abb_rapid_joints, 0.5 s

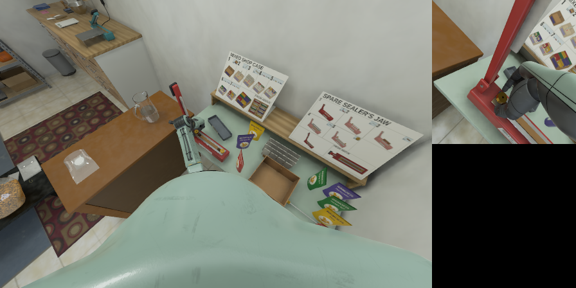R joints -12 20 83 -26 -77 45, 698 58 837, 0 0 -100, 84 -55 0, 26, tips 19 24 149, 20 86 150, 8 53 90, -13 49 80. Torso joints 680. Camera 98 -8 1644, 51 -6 -86, -12 -99 0
MoveAbsJ [-12.2,20.1,83.1,-26.1,-76.8,45.4], vmax, fine, tool0;
g_MoveTo 25.8;
Set_thumb [19.4,24.4,149.0];
Set_index [19.7,86.0,150.0];
Set_middle [8.2,52.7,89.7];
Set_ring [-13.4,48.8,79.6];
Set_torso [680.0];

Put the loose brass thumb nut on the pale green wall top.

MoveAbsJ [-12.2,20.0,83.2,-26.2,-76.7,45.4], vmax, fine, tool0;
g_MoveTo 17.6;
Set_thumb [19.4,30.5,149.0];
Set_index [19.8,81.0,150.2];
Set_middle [8.1,52.7,89.8];
Set_ring [-13.4,48.8,79.7];
